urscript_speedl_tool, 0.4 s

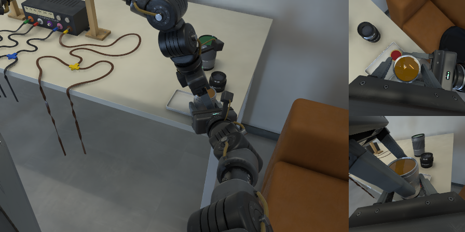R 103 622 669, -20 30 93, 98 0 21, 61. L 108 585 668, 42 90 9, 17 2 -99, 76. Camera 686, 2 71 71, 100 -3 0

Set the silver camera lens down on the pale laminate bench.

speedl(in_tool([0.000, 0.000, 0.000, 0.00, 0.00, 0.00]), a=5) # right
rq_move(128) # right
speedl(in_tool([-0.013, 0.001, 0.026, 0.01, 0.71, -0.04]), a=5) # left
rq_move(129) # left
